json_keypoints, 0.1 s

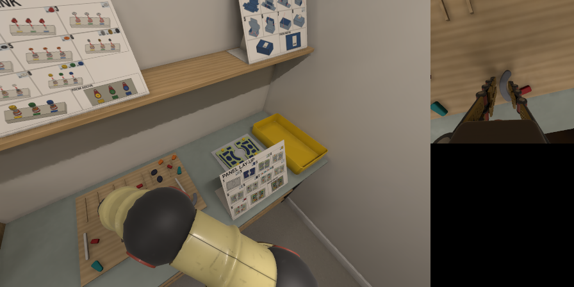R 152 601 64, 0 0 -100, 53 -85 0, 29. Base. Camera 48 215 904, 63 12 -77, 19 -98 1
{"arm": {"points": [151.9, 600.7, 184.5, 139.3, 621.5, 64.4, 165.5, 579.9, 64.5]}, "base": [0.0, 0.0, 0.000]}

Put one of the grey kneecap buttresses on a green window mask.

{"arm": {"points": [149.8, 599.2, 182.6, 137.3, 620.1, 62.6, 163.4, 578.5, 62.7]}, "base": [0.1, -0.1, 0.000]}
